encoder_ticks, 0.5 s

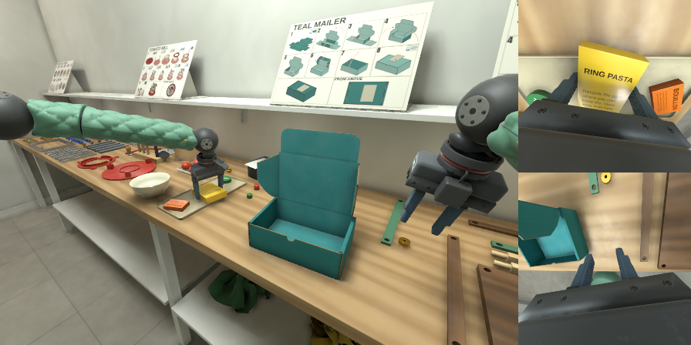R joints 76 63 -60 100 -91 92 -142, 803 -424 978, 18 20 -96, -3 -98 -21, 41. L joints 100 31 -113 77 -84 77 -68, 947 213 824, 4 10 -99, -93 37 0, 87. Torso joints 540. Base. Camera 354 -344 1229, 80 46 -39, 48 -87 -3
2909,2761,1360,3187,1016,3095,436,41,3188,2405,765,2925,1098,2921,1274,87,540,0,0,2048

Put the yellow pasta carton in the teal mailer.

2909,2761,1360,3188,1016,3095,436,41,3202,2405,765,2934,1093,2933,1277,74,540,0,0,2048
